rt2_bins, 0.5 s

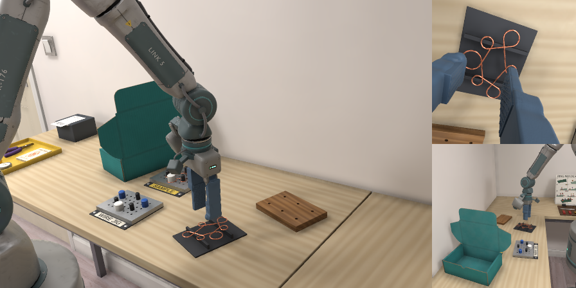R 462 -67 883, 2 10 -99, 17 98 11, 43. Base. Camera -92 -776 1372, 61 70 -36, 73 -68 -9

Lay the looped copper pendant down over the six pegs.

0 132 112 108 127 129 129 133 128 128 128
